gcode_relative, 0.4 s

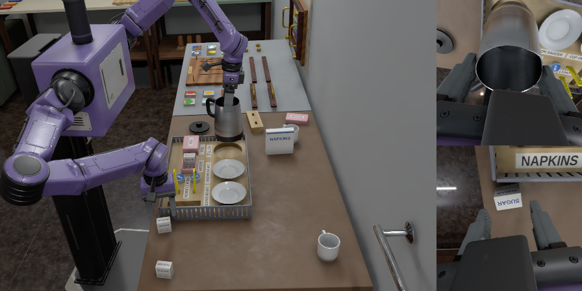R 317 -285 78, 0 0 -100, 95 30 0, 56. L 472 115 237, -13 -3 -99, 13 -99 1, 87. Base. Camera 651 -1191 937, -14 82 -56, 99 13 -5

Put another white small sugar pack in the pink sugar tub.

T2 G91 G1 X-1.8 Y0.4 Z-43.1 A0.2 B0.1 C1.9 S76.0
